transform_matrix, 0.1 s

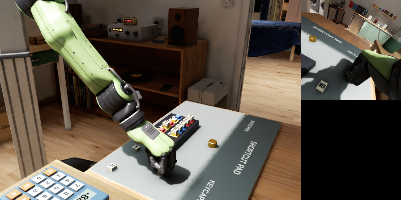R 187 -669 24, 12 3 -99, 52 -85 4, 7, tips 15 31 124, 15 62 126, 6 44 75, -10 40 66. Base. Camera -91 -1170 445, 41 83 -37, 90 -44 0
matrix: 0.847 0.518 0.122 0.187 0.518 -0.855 0.030 -0.669 0.120 0.038 -0.992 0.024; gripper: 0.007; thumb: 0.015 0.031 0.124; index: 0.015 0.062 0.126; middle: 0.006 0.044 0.075; ring: -0.010 0.040 0.066
base: 0.000 0.000 0.000

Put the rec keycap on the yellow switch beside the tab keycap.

matrix: 0.847 0.518 0.122 0.187 0.518 -0.855 0.031 -0.670 0.120 0.037 -0.992 0.023; gripper: 0.000; thumb: 0.015 0.034 0.124; index: 0.015 0.059 0.125; middle: 0.006 0.043 0.074; ring: -0.010 0.040 0.065
